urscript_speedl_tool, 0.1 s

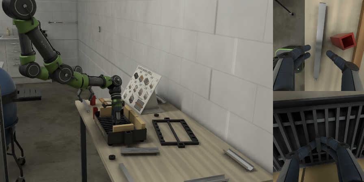R -104 665 1713, -2 99 10, -32 -10 94, 5, tips 0 -12 144, 12 10 146, -12 10 146. L -359 667 2171, -5 98 17, 96 0 29, 42, tips 0 30 146, 12 -29 147, -12 -29 147. Base. Camera 728, 1 26 96, 100 -2 0

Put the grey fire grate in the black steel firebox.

speedl(in_tool([0.000, 0.000, 0.000, 0.00, 0.00, 0.00]), a=5) # right
rq_move(255) # right
set_thumb([0.000, 0.000, 0.000]) # right
set_index([0.000, 0.000, 0.000]) # right
set_middle([0.000, 0.000, 0.000]) # right
speedl(in_tool([-0.002, -0.002, 0.042, 0.00, 0.00, 0.00]), a=5) # left
rq_move(171) # left
set_thumb([0.000, 0.000, 0.000]) # left
set_index([0.000, 0.000, 0.000]) # left
set_middle([0.000, 0.000, 0.000]) # left
set_base([0.000, 0.000, 0.00])
